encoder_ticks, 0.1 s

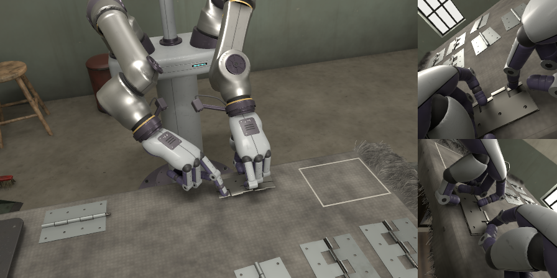R joints -8 75 38 17 35 -53, 752 -56 1, 11 11 -99, 70 70 15, 0, tips 36 85 103, 29 124 133, 5 28 83, -11 24 77. L joints -12 71 68 -88 26 89, 762 61 -1, 7 -1 -100, -99 -11 -7, 18, tips 17 -24 115, 26 -80 114, 5 -36 97, -11 -31 88. Camera 1321 -112 533, -80 14 -58, 21 98 -6
1957,2905,2478,2237,2447,1440,0,36,85,103,29,124,133,5,28,83,-11,24,77,1906,2855,2825,1052,2349,3061,18,17,-24,115,26,-80,114,5,-36,97,-11,-31,88

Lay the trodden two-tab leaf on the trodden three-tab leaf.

1956,2908,2476,2226,2451,1448,0,36,85,103,29,121,134,5,28,83,-10,24,77,1906,2855,2825,1052,2349,3060,18,17,-24,115,26,-79,114,5,-36,99,-11,-31,88
